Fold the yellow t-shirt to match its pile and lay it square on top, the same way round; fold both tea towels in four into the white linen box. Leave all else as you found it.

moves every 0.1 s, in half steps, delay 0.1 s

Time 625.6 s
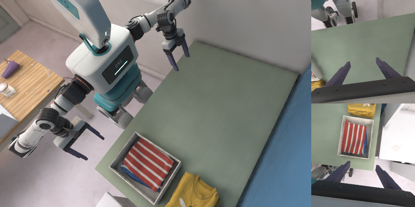C559 R388692309517598488440500420100e315668310 L496697421520597484560500580100e505656499

hold
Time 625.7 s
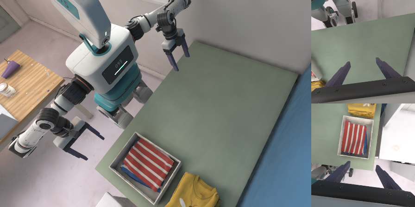C559 R388692309517598488440500420100e315668310 L496697421520597484560500580100e505656499

done
